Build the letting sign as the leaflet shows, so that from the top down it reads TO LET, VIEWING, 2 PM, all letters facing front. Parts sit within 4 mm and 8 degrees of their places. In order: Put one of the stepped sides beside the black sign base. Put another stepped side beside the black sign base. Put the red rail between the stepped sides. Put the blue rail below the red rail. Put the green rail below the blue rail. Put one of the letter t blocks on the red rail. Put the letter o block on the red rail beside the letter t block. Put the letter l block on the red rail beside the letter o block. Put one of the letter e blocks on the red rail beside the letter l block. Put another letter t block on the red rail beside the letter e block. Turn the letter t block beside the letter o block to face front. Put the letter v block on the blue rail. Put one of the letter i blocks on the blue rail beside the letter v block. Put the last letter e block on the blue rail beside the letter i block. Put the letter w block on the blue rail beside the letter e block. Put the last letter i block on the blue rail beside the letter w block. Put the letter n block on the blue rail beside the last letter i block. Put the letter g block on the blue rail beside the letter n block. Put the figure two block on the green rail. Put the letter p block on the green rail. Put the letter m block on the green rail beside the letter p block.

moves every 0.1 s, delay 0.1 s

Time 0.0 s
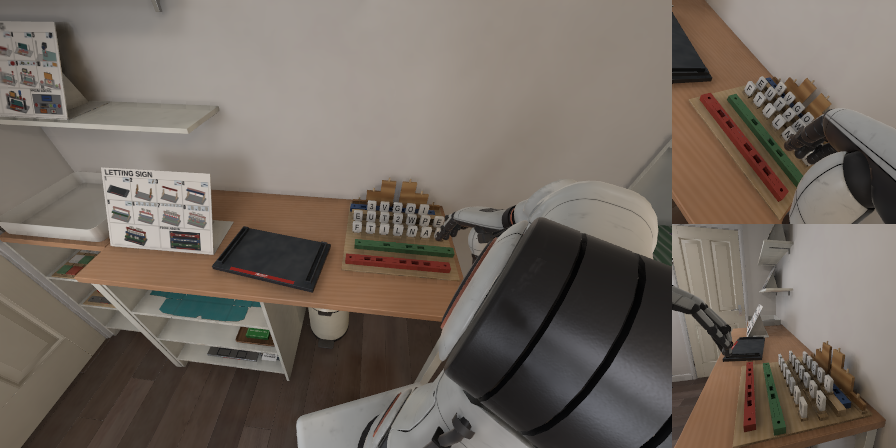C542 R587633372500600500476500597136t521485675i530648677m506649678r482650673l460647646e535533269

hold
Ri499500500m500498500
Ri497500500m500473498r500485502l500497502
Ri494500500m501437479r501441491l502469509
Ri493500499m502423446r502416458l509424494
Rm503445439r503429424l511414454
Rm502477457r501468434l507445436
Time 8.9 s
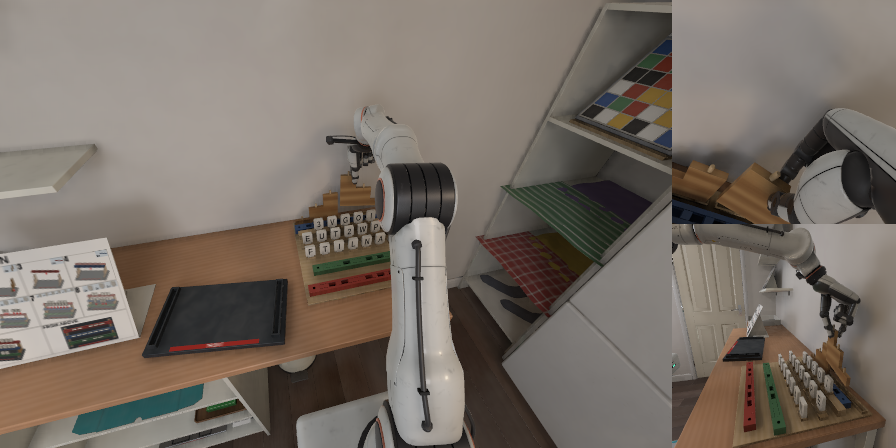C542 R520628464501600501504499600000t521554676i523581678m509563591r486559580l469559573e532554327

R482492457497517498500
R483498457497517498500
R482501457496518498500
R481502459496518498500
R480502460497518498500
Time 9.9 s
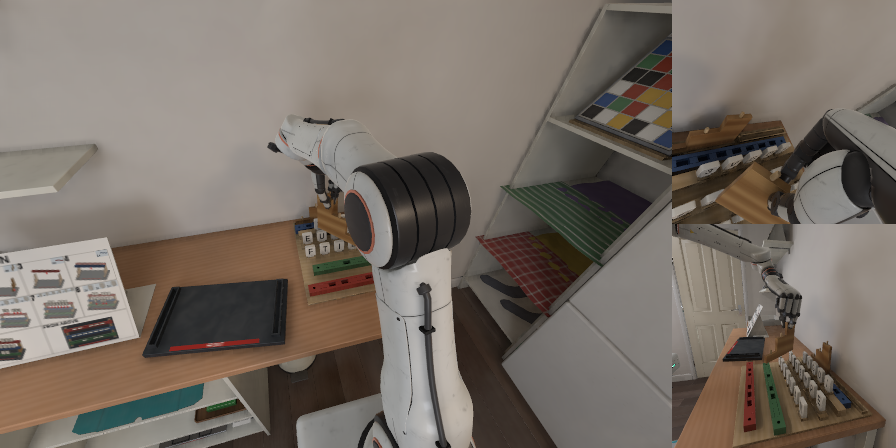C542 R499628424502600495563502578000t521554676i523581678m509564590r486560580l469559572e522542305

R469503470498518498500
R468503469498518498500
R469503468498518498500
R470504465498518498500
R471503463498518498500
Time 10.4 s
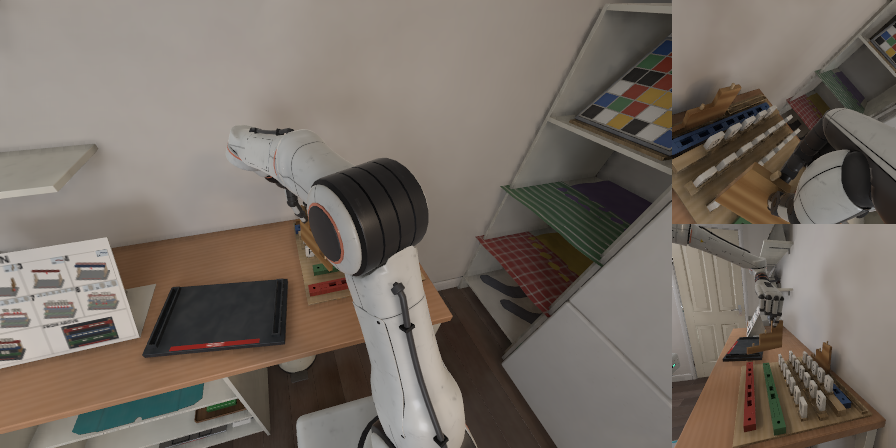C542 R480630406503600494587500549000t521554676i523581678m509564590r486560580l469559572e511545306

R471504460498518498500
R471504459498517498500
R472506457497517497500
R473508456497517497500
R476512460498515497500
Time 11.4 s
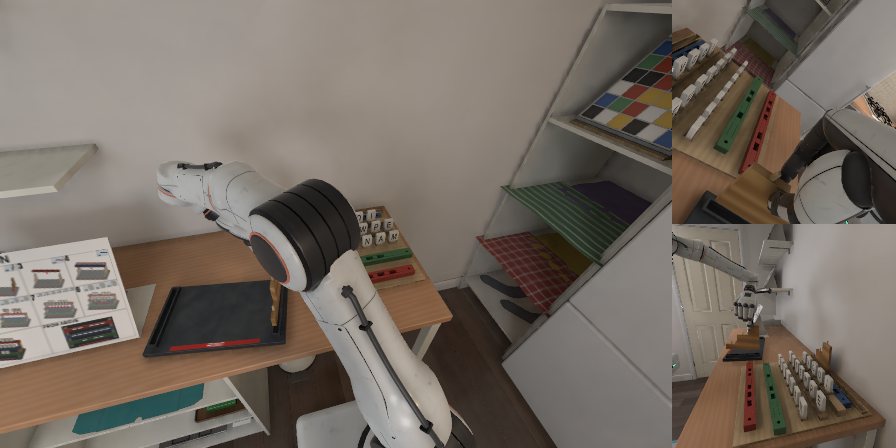C542 R460639375507599490600494508000t521554676i523581678m509564590r486560580l469559572e497551307

hold
R499506498498500500500
R497511498498499500500
R498509498
hold
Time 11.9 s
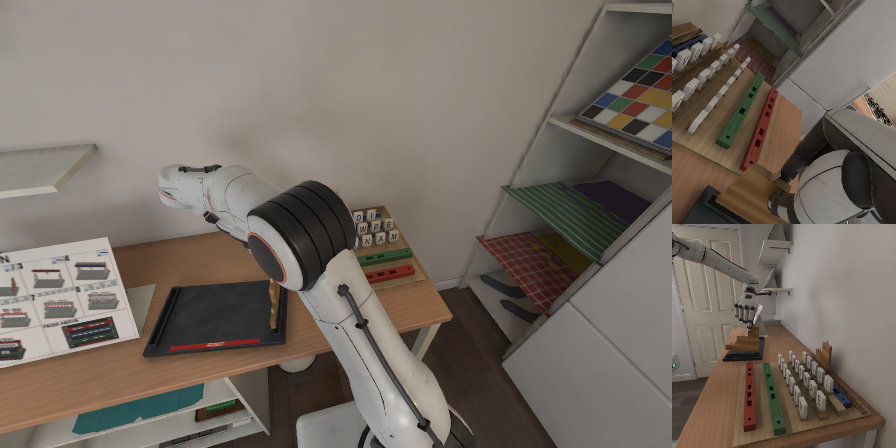C542 R459643375507599488599494509000t521554676i523581678m509564590r486560580l469559572e496552307

hold
hold
hold
hold
R502498500
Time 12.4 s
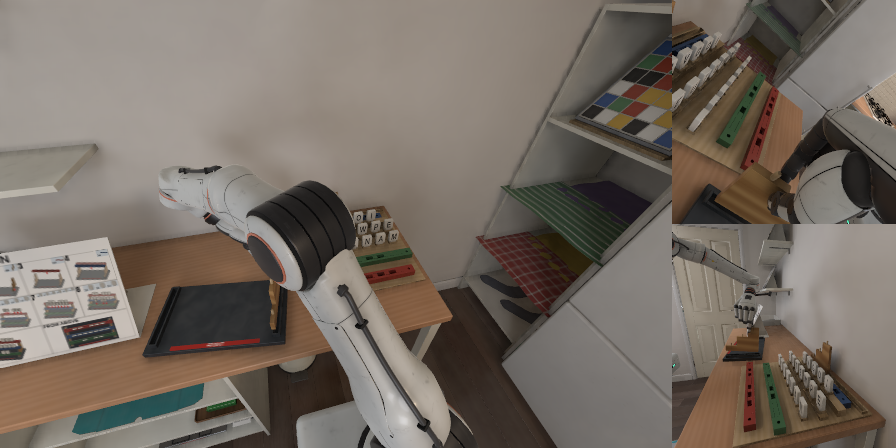C542 R459643374507599488599494509000t521554676i523581678m509564590r486560580l469559572e496552307

hold
hold
hold
R501500499
R501503499
R501504499
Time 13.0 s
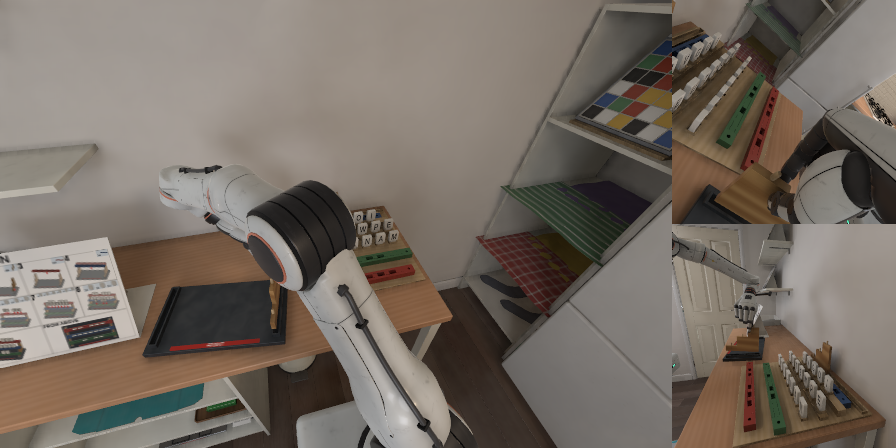C542 R459643375507599488599494509000t521554676i523581678m509564590r486560580l469559572e496552308

R502504499
R502504499
R501504499501500501500
R501504500
R501504501
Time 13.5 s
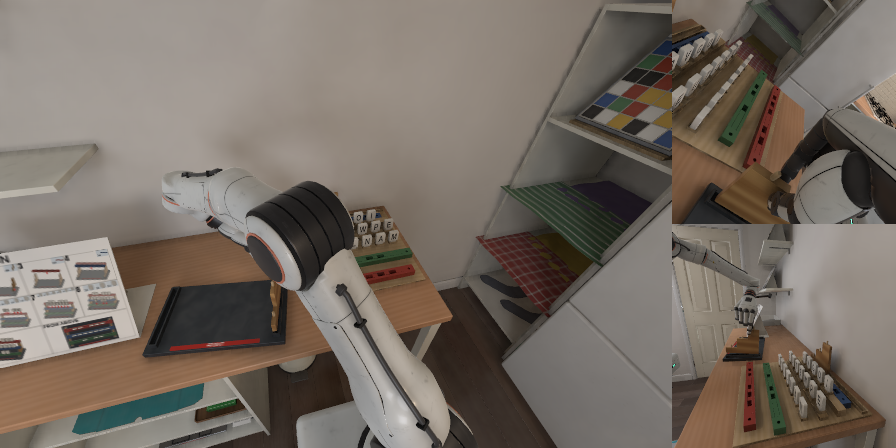C542 R459646375506599489599495509000t521554676i523581678m509564590r486560580l469559572e496553308

R502504502
R502503501502500501500
R502502497503500501500
R502502494504500501500
R502502494504500501500
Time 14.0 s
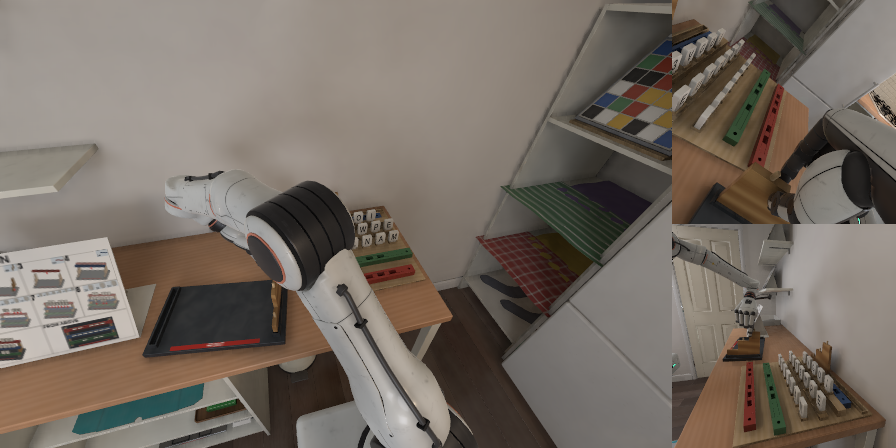C542 R459649375505600492600495509000t521554676i523581678m509564590r486560580l469559572e496552307

R502502494503500501500
R502502495502500501500
R502502497501500500500
R501503499
R501503499
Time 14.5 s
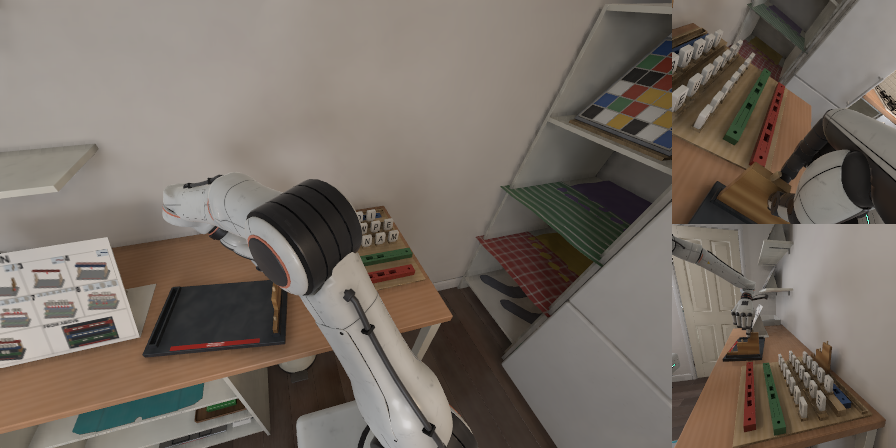C542 R459650373504600497600496508000t521554676i523581677m509564590r486560580l469559572e497550305

R501499500500500500500
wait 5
R502499499t502515495i502486495m500500499r500501499
Rt501507498i501494498r500501500
Rt500499500i500501500m500500501r500499500
Rm500500501r500499500
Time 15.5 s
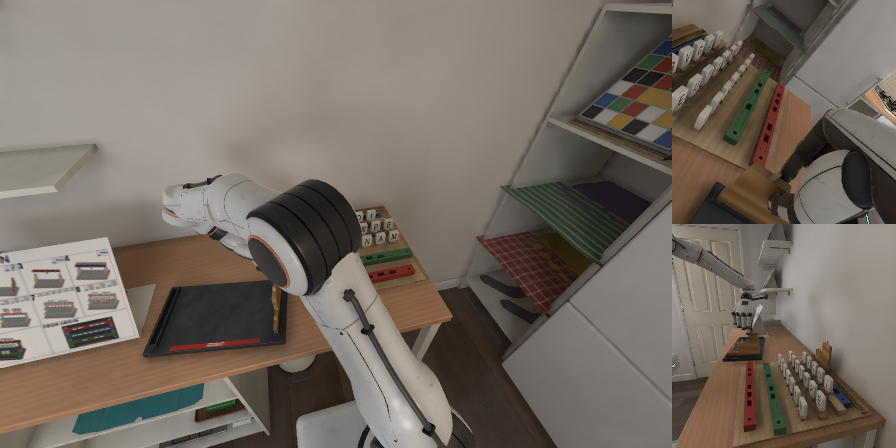C542 R459650373504600497600496508000t521554676i523582678m509564589r486561580l469559572e497550305

Rt500498500i500501500
R501497500t500498500i499502500
R501488500t500498500
R502478500500499500500
R504467505500495501500t501497500i500501500m500500503r500499505l501498504
R507463514500490502500m500496506l500498504
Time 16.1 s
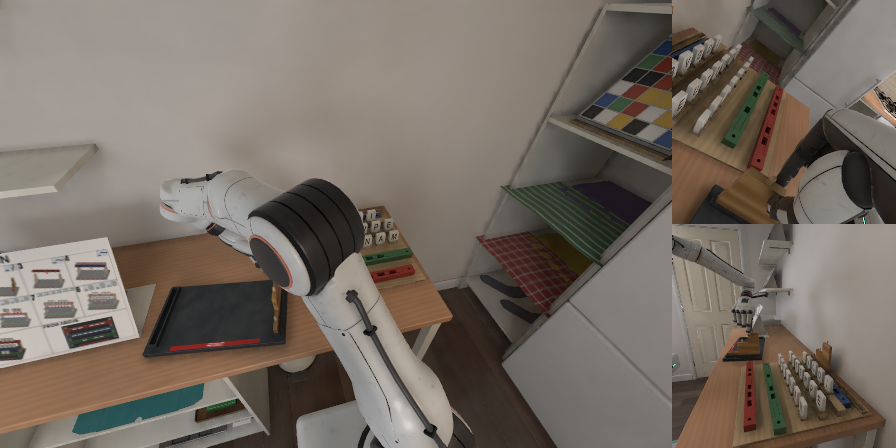C542 R460644374504600496599496510003t521550677i522585678m509564591r486560580l469559572e500548303

R512470526500486502500t500497500m500496507r500498510l501497508
R515481535500484502500m499500505l500499505
R516490539500483502500m499500504r500499506l500500504
R516495539500483502500m500500503r500500503l500500502
R516497537501482502500m500500503r500500503l501500502
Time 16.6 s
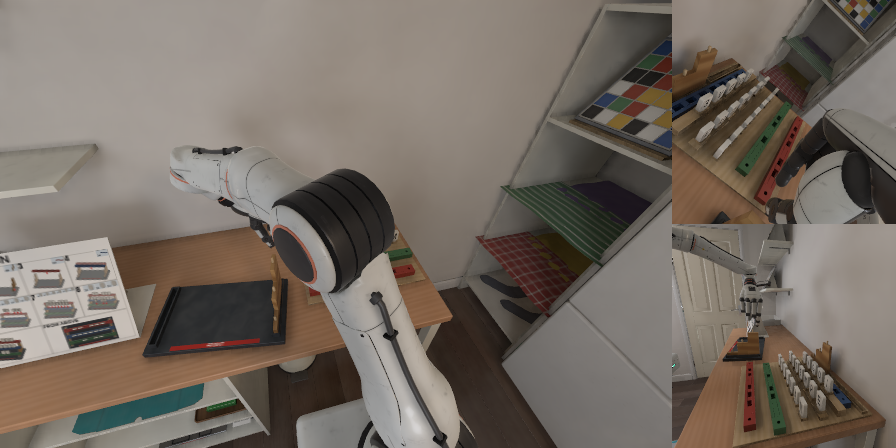C542 R466632390501600496593500537005t521547677i522586678m509561599r486557591l469557581e506545304

R515497535501482502500m500500503l501500502
R515497534501483502500m500500503l501500502
R514497534502483501500m500500503
R514497533502482501500m500501503l500499501
R514497532502482502500l500499501
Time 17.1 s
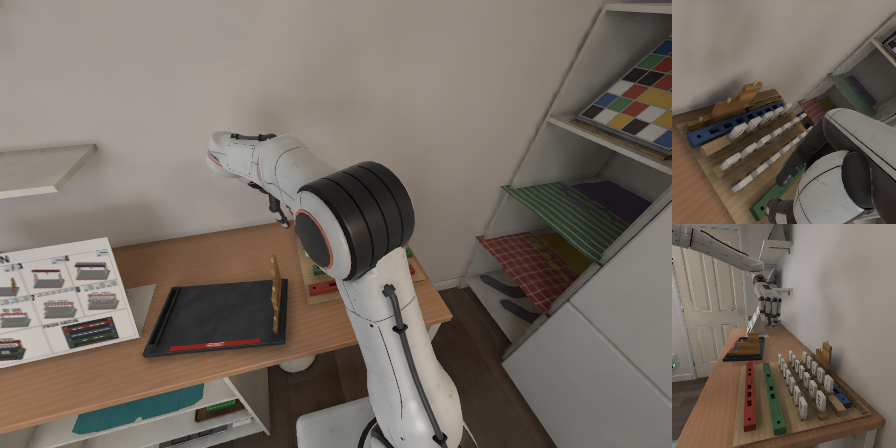C542 R473631410501600495576502565005t521547676i522586678m509560603r486557594l470556584e511545306

R514497533502482502500
R513497532502483501500m500501501
R513497532502483501500
R514497532502482501500
R514497532502482501500
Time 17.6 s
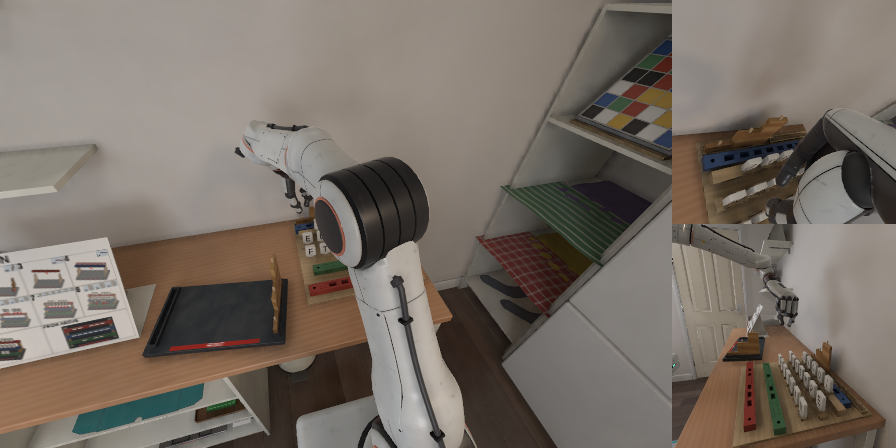C542 R479630426501600496553503585005t521547676i522586678m509562605r486557594l470555584e515545309

R514498533502483501500
R514498534503483502500
R514497534503483502500
R515497534503482501500
R515498535503482501500
